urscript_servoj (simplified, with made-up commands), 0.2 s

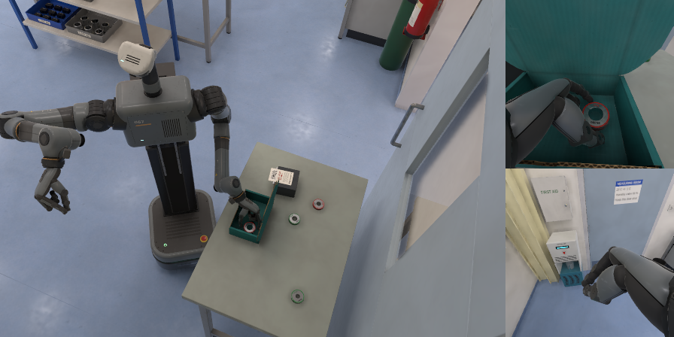R joints 4 94 30 139 70 -87 119, 499 -307 578, 52 36 -77, 56 -83 -1, 0, tips 15 37 123, 24 48 124, 6 44 69, -13 41 61. L joints -34 14 -16 105 -42 -46 129, 390 334 15, 56 -18 -81, -19 -98 8, 43, tips 17 -6 124, 27 -87 125, 6 -43 72, -13 -42 62. Torso joints 829. Base. Camera 1178 103 1712, -54 15 -83, 20 98 5
right: servoj([0.0637, 1.6329, 0.5151, 2.4278, 1.2298, -1.5249, 2.0710])
right: rq_move(255)
right: set_thumb([0.015, 0.037, 0.123])
right: set_index([0.024, 0.048, 0.124])
right: set_middle([0.006, 0.044, 0.069])
right: set_ring([-0.013, 0.041, 0.061])
left: servoj([-0.5966, 0.2476, -0.2718, 1.8378, -0.7310, -0.7956, 2.2495])
left: rq_move(142)
left: set_thumb([0.017, -0.006, 0.124])
left: set_index([0.027, -0.087, 0.125])
left: set_middle([0.006, -0.043, 0.072])
left: set_ring([-0.013, -0.042, 0.062])
set_torso([0.829])
set_base([0.000, 0.000, 0.0000])

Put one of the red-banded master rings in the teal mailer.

right: set_thumb([0.016, 0.040, 0.122])
right: set_index([0.024, 0.049, 0.123])
left: servoj([-0.6016, 0.2508, -0.2716, 1.8624, -0.7107, -0.8128, 2.2287])
left: rq_move(140)
left: set_index([0.027, -0.089, 0.125])
left: set_middle([0.006, -0.043, 0.075])
left: set_ring([-0.013, -0.041, 0.067])
set_base([0.000, 0.000, 0.0005])
